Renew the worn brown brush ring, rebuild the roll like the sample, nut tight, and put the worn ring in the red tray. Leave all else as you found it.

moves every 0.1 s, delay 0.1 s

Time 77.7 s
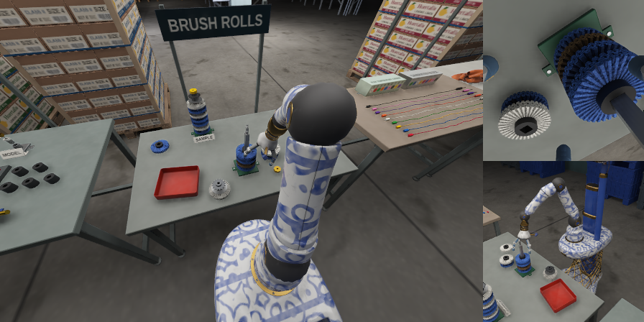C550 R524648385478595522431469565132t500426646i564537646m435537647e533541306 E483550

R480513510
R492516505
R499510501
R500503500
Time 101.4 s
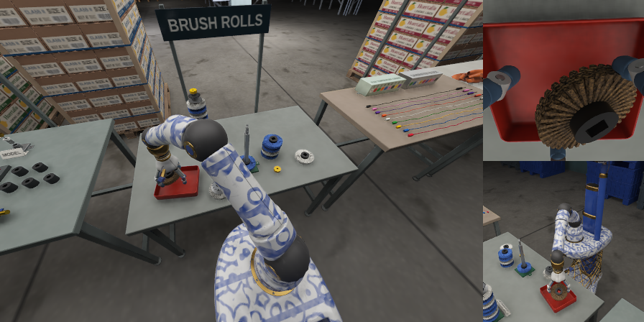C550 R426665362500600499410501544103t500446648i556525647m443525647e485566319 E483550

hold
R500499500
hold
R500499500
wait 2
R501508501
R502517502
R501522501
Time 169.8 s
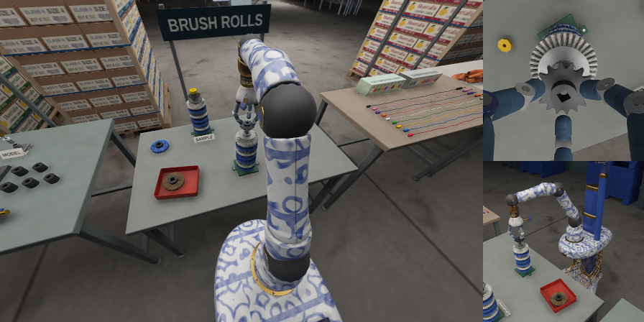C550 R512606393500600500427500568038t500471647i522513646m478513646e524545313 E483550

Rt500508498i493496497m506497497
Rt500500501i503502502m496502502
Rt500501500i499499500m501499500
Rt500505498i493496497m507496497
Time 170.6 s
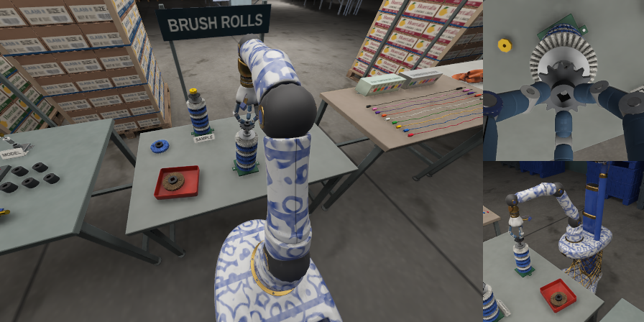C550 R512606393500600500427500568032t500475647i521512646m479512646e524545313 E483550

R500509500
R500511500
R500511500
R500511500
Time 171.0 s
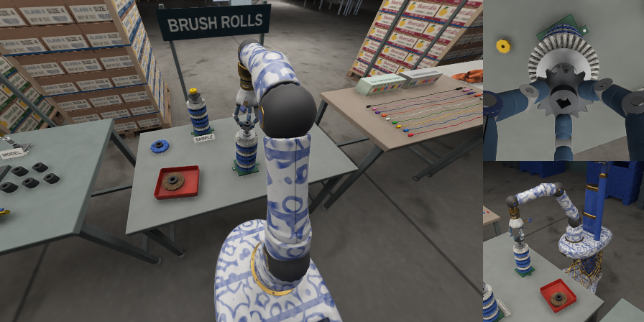C550 R512609393500600500427500568033t500475647i522512646m479512646e524545313 E483550

R500513500
R500513500i500501500
R500513500
R500514500
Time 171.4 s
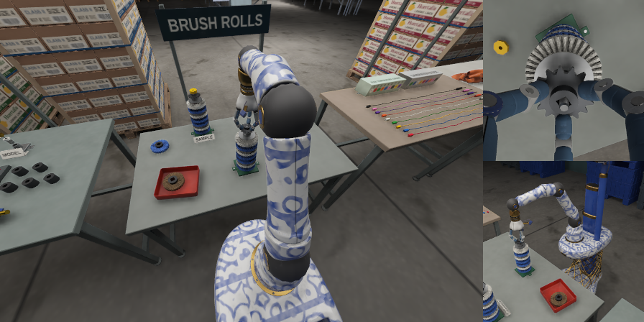C550 R512614393500600500427500568033t500475647i521512646m478512646e524545313 E483550

R500514500t500499500
R500516501
R499519501i501500501
R499520501t500502500i498498500m503498500
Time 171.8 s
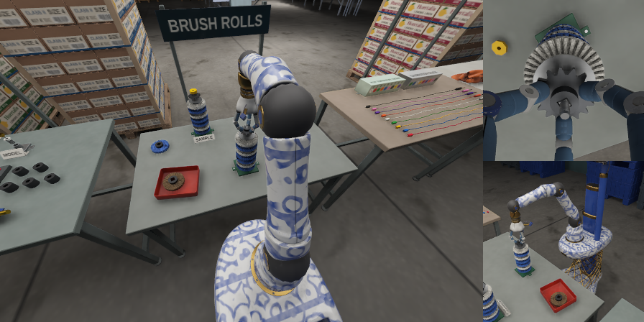C550 R512616394500600501427499568034t500476645i521513645m478513646e524545314 E483550

Rt500507498i491494497m510494497
Rt500512496i484490493m516490493
Rt500512496i485491493m515490493
R500516501t500508498i487493495
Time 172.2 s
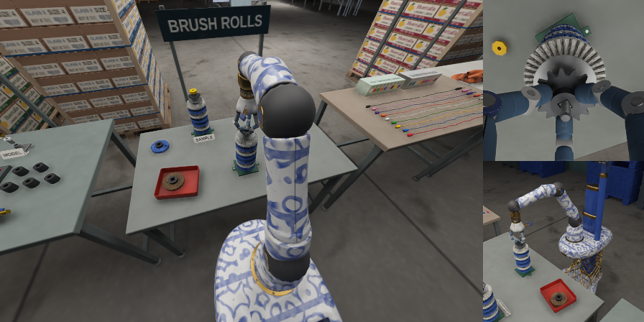C550 R512616394500600501427500568023t500481643i517509643m482511643e524545314 E483550

R500512501t500504500i492496498m509494498
R500508501t500496503i500501502m500499502
R500503501t500491503i506504503m494503503
R500499501t500490503i507505503m492504503
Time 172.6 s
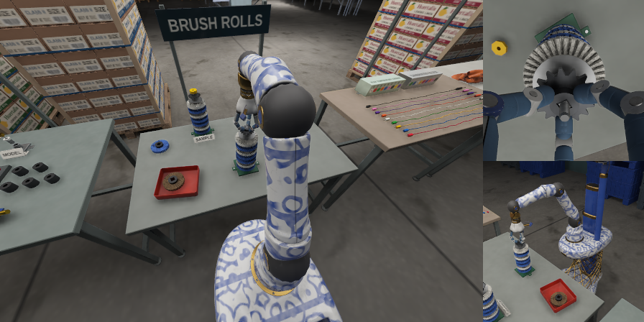C550 R512616394500600500426500568024t500481644i518510644m482510644e524545314 E483550

R500493501t500490503i508505503m492505503
R500488500t500492503i507505503m493504503
R500484499t500498501i502501501m498501501
R500484500t500502500i499500500m501500500
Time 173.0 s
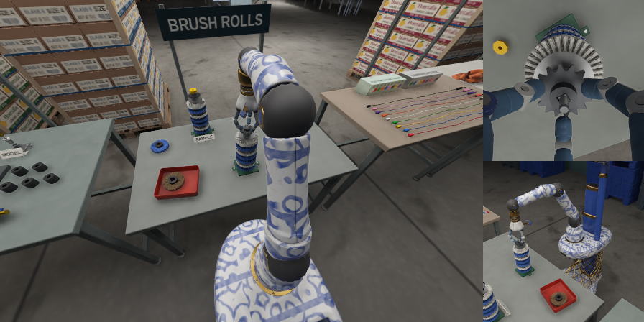C550 R512612393500600500427500568044t500469647i526515647m474515647e524545313 E483550

R500491500i498499499m502499499
hold
R500500500
hold
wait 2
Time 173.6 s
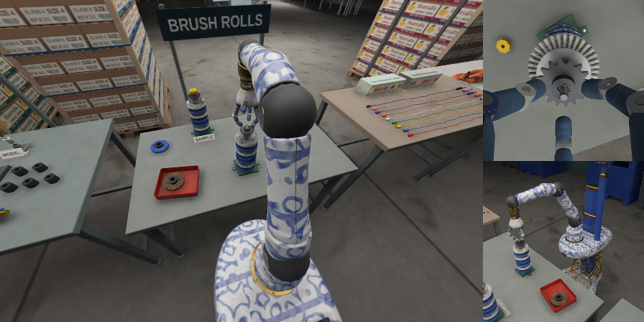C550 R512609393500600500427500568040t500472647i524514647m475514647e524545313 E483550

R505492499t500495500i504502500m496502500
R513485498t500493500i506503500m494503500
R529488495
R542494493500499500500m497502500
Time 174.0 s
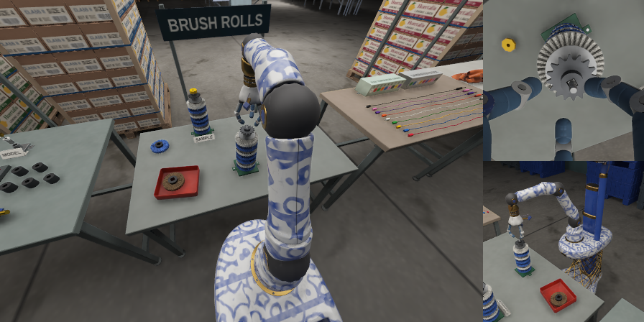C550 R518604392500600500426500568051t500466647i529517647m471517647e527544311 E483550

R549498492500493500500
R552502491500486500500
R550510491500483499500
R546520492500483499500
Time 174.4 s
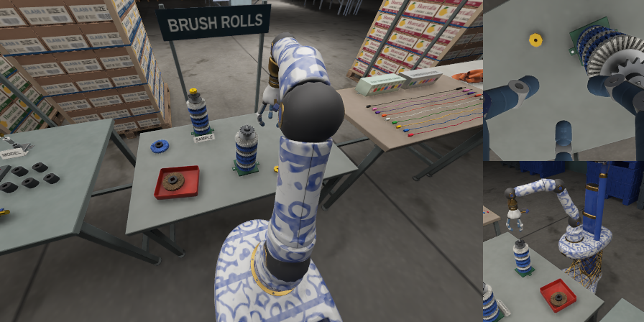C550 R543607388500600500414499551054t500465647i530517647m470518647e533541307 E483550

R538531493500483499500
R529541495500483499500
R518548497500483499500
R510551498500483500500
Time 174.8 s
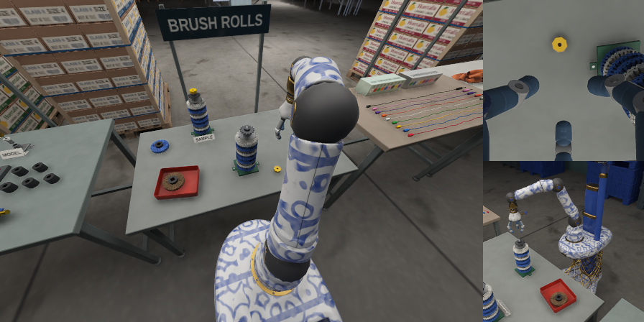C550 R554623386500600500405500530054t500465647i530517647m470518647e537542308 E483550

R504552499500484500500
R501552500500484499500
R499552500500484499500
R499552500501483500500
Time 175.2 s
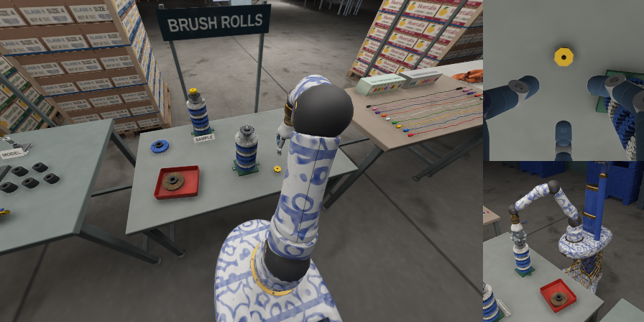C550 R555647386500600499400500505054t500465647i530517647m470518647e540546316 E483550

R500550500501483500500
R500548500501484500500
R500538500501491500500
R500528499
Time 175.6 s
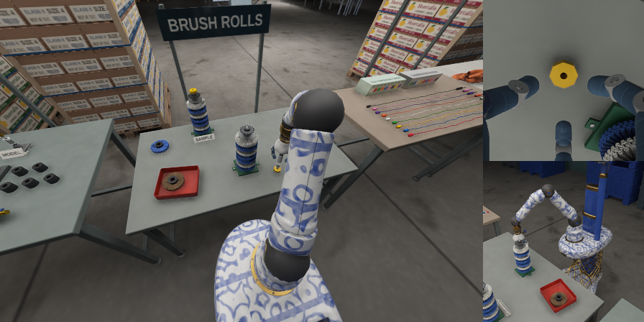C550 R555668386500600500401500483054t500465647i530517647m470518647e543553324 E483550

R500514500
R500504500500500500500
hold
hold
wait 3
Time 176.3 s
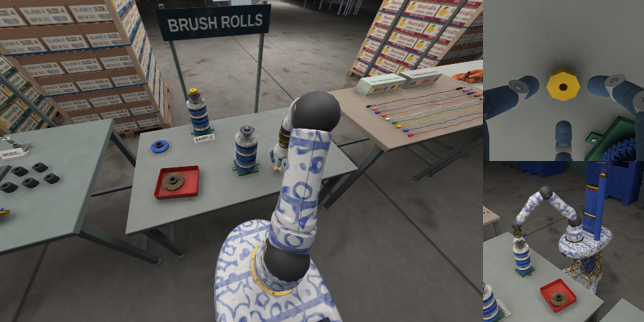C550 R555671386500600500401500483054t500465647i530517647m470518647e543554326 E483550

R500499501
hold
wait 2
R500509500
R500517500
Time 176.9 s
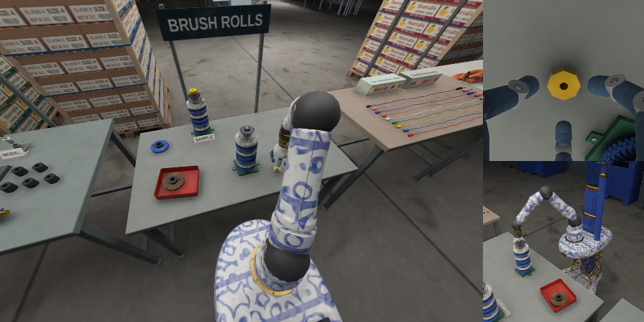C550 R555672386500600500401500483054t500465647i530517647m470518647e544555327 E483550

R500519500
R500516500
R500510499
R500503500
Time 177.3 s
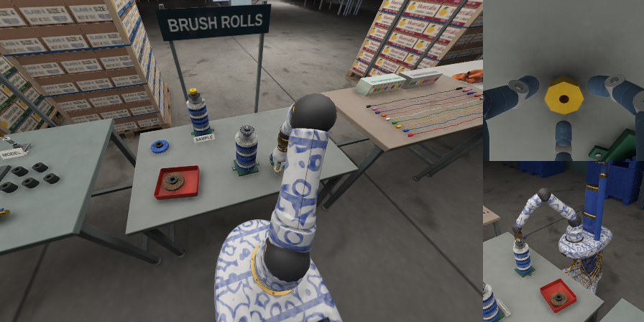C550 R555679386500600500401500483054t500465647i530517647m470518647e544558330 E483550

hold
hold
R500502500t500504500i498499500m503498500
R500503500t500510500i493496500m507496500
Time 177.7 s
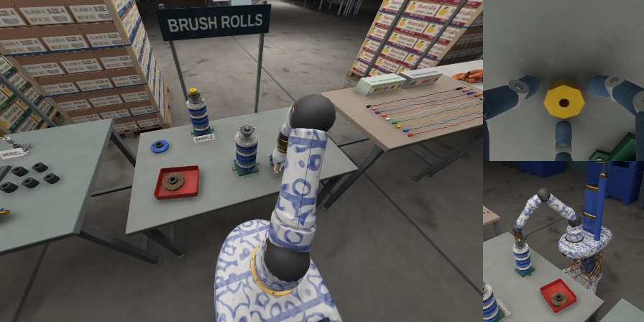C550 R555680386500600500401500483053t500466647i530517647m470517647e544558331 E483550

R500502500t500513500i490494500m511494500
Rt500512500i490494500m511494500
Rt500506500m505497500
Rt500505497i494497497m506496497
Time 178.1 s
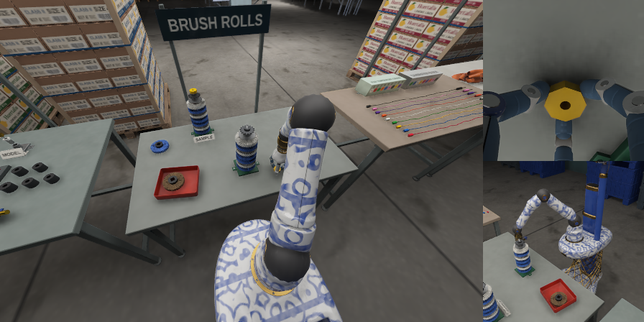C550 R555680386500600500401500483034t500477648i523513648m478513648e544559331 E483550

Rt500513493i484491491m516490491
Rt500521489i475485485m525485485
R500498500t500522489i473484484m526485484
R500490500
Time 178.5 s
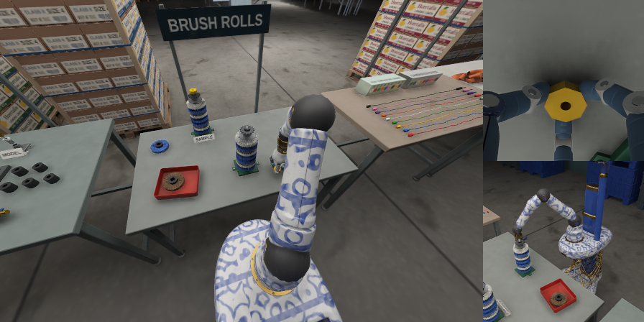C550 R555680386500600500401500483031t500478646i522513646m479512646e544558331 E483550

R500479500500499500500
R500466500500494500500e495485484
R500456500500489500500
R500450500500487500500
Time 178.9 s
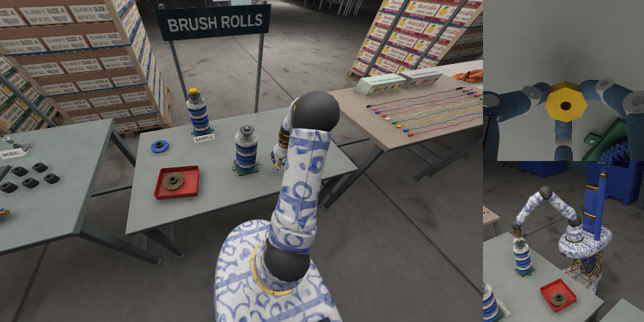C550 R554663386500600500404500472031t500478646i522513646m480512646e543552324 E483550

R501448500500487500500
R500446500499487500500
R500446500499487500500
R500447500499486500500
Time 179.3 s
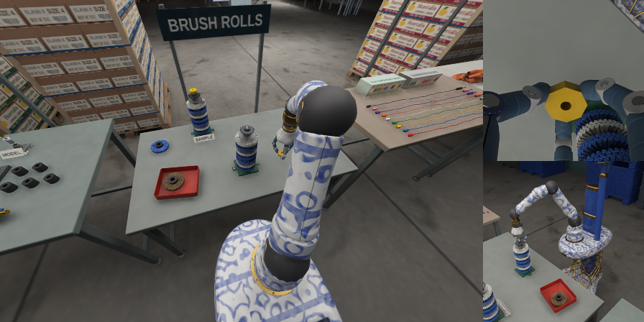C550 R555639386500600500412500453031t500478646i522513646m480512646e542545313 E483550

R499447500500486500500
R497448501500487500500
R493448501499487500500
R484451503499487500500
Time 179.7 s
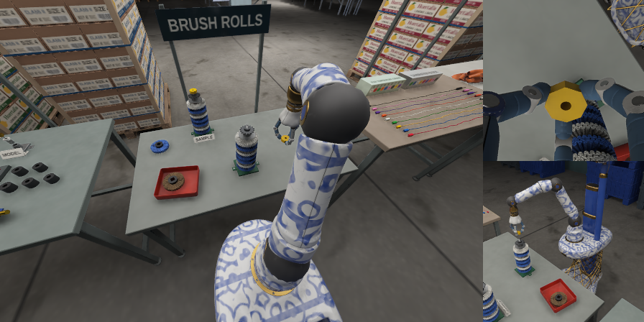C550 R553619386500600500421500438031t500478646i522513646m480512646e541542307 E483550

R475456505500486500500
R464467506500486500500
R455478507499487501500
R449490509499487501500i473485484m525487486
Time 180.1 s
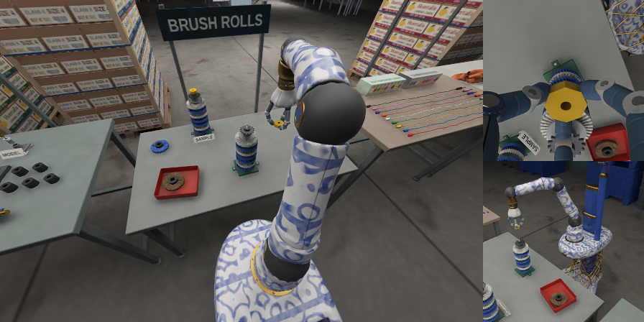C550 R538604389500600500436500423031t500478646i522513646m480512646e537542307 E483550

R447498509500487500500
R449501508500487500500
R452501508500488501500
R461501507500492501500
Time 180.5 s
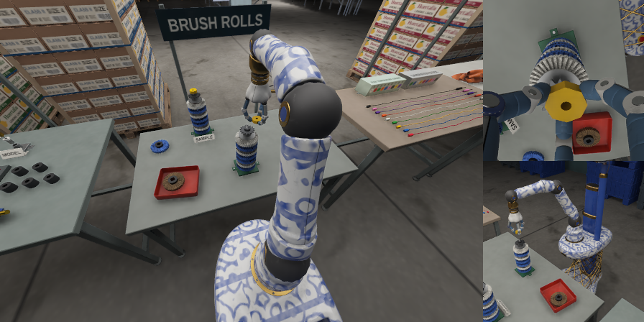C550 R516603392500600500452500412031t500478646i522513646m480512646e532544313 E483550

R472501504
R485500502
hold
R500500500
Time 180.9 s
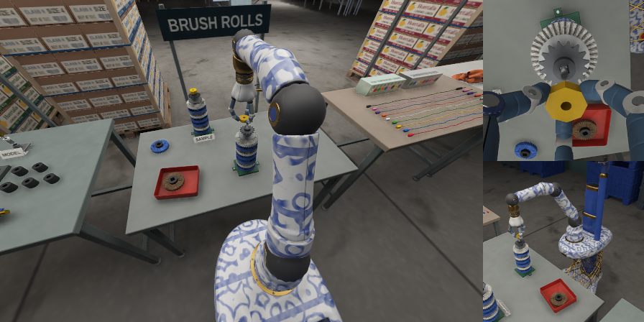C550 R508603394500600500455500411031t500478646i522513646m480512646e529546316 E483550

hold
R501500500
R506504501
R509508501
R508508501
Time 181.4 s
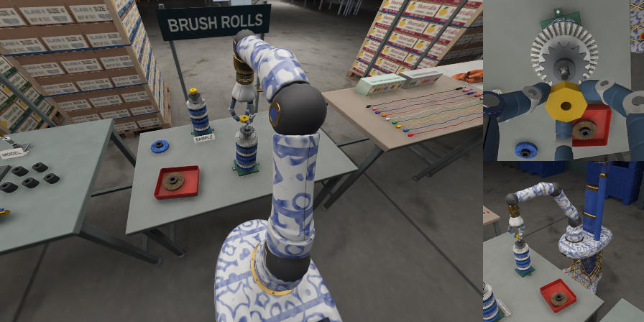C550 R510605394500600500455500411031t500478646i522513646m480512646e530546315 E483550

R505507501
R503507501
R501508500
R500508499
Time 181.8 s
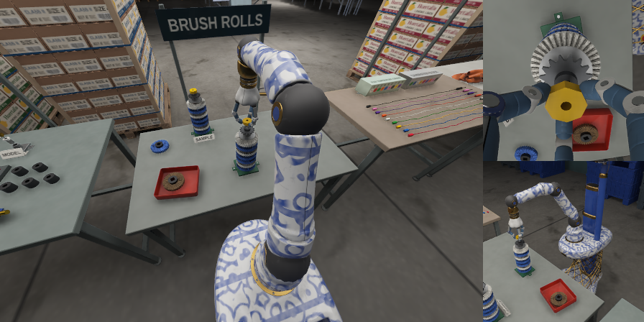C550 R511608394500600500454500411031t500478646i522513646m480512646e531546315 E483550

R500507500
R500504500
hold
hold
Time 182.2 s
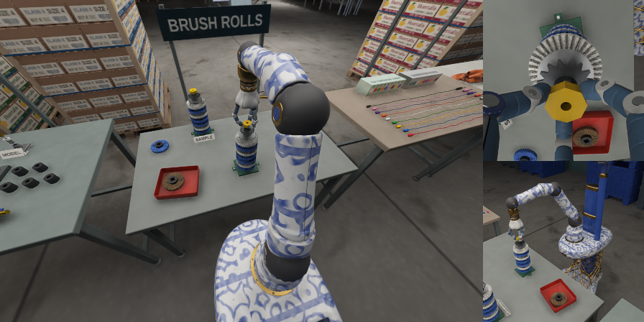C550 R511610394500600500454500411031t500478646i522513646m480512646e531546315 E483550

R500501500500502500500
R500501500500504500500
R500501500500517500500
R500501500500537500500
R500501500500550500500
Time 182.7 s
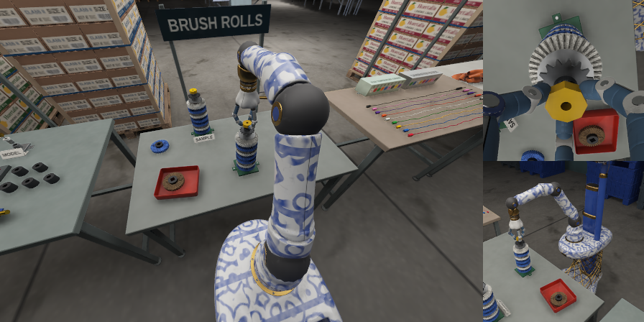C550 R511610394500600500438500422031t500478646i523512646m480513646e530545315 E483550

R499500500500553500500
R499500500500554500500
R499501500500555500500
R498501500500555501500
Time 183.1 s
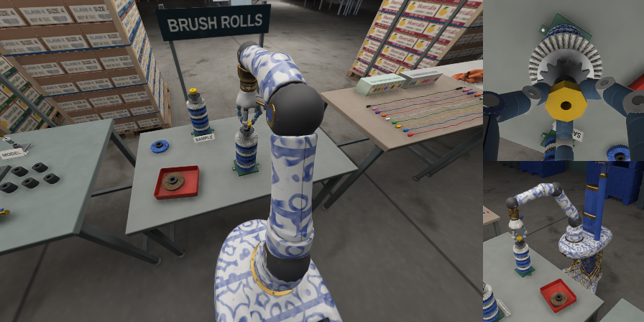C550 R512610394500600500400500490031t500478646i523512646m481513646e527545314 E483550

R498500500500554501500t501520490i471487484
R498500501500554500500
R498501501500554500500
R498501501500555500500
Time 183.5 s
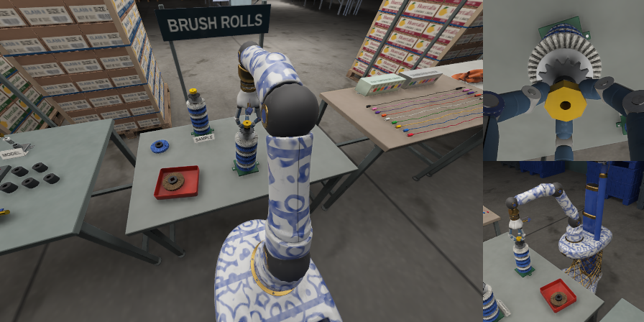C550 R512610394500600500425500566031t500477646i523511646m480512646e525545314 E483550

R498500501500554500500
R497500502501555500500
R498500502501554500500
R498501502500554500500
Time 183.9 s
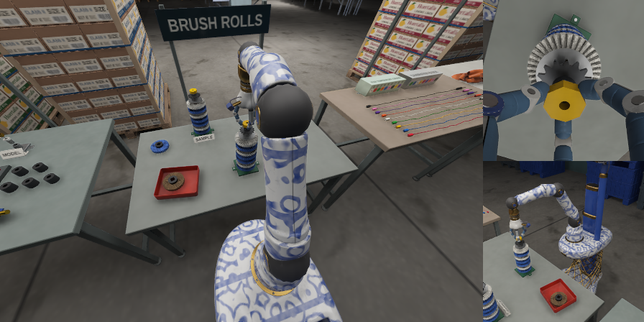C550 R512610394500600500497500600031t500477646i522511646m480511646e522545313 E483550

R498501503500554500500
R498501503501554500500
R498501503501555500500
R499501503501555500500
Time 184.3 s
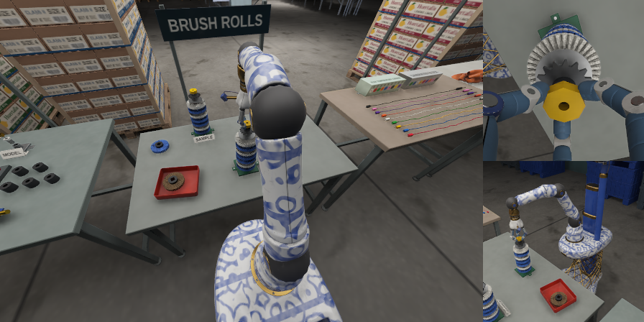C550 R511610394500600500578500562031t500477646i521512646m478511646e519546313 E483550

R499501503500554500500
R500500503500554500500
R500501503501555500500t501521490i474485484m527489486
R500501502501554500500
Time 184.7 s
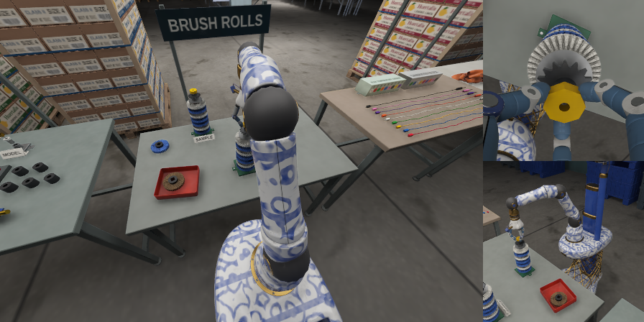C550 R511611394500600500599500486031t500478646i520513646m478511646e516546313 E483550

R500500502500554500500
R501500502500543500500
R501500502501521500500
hold
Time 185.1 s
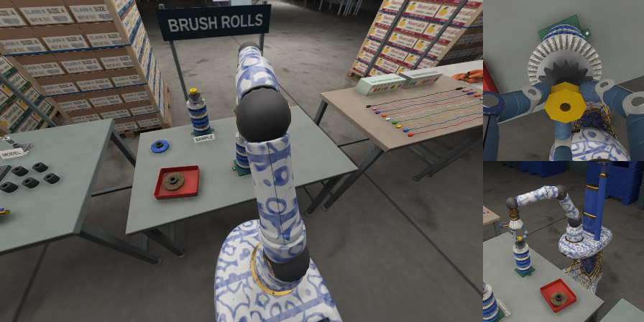C550 R511610394500600500575500434031t500478646i521513646m478512646e514546313 E483550

Rt501520490i475484484m527488485
hold
R501500501500499500500t500510496i486491494m515494494
R501500500500496500500t500500501i499500500m500500501
R501500500500495500500t500499500i500501500m499500500
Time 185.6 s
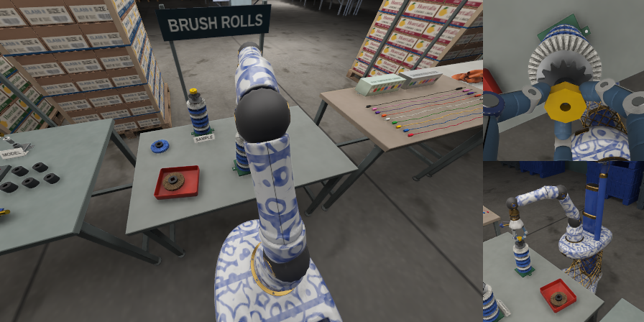C550 R511610394500600500576500435033t500477647i522514646m478512647e514546312 E483550

Rt500499500i501500500m499501500
R501501500500487500500t500499499i501500500
R501500499500466500500t500498499i502501499m499502499
R501499500501451500500t500492500i506503500m496504500
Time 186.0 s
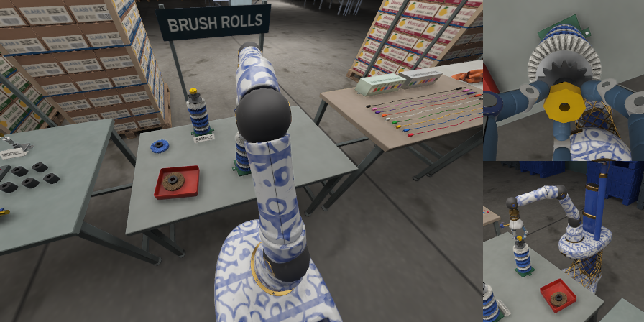C550 R511611394500600500586500450037t500475647i523515646m476513647e515546312 E483550

R500499500501446500500t500492500i506502500
R500500500500446500500i504501500m497502500
R500500500500446500500t500499500i501500500
R500500500500446500500
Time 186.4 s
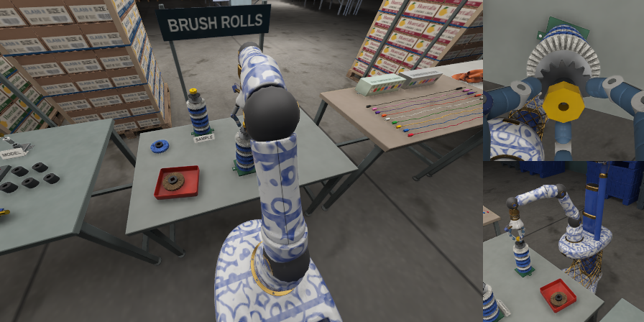C550 R512611394500600500596500528049t500467646i528517646m472516647e519545312 E483550

R500500500500446500500
R500500500500445500500
R500499500500446500500
R500499500500446500500
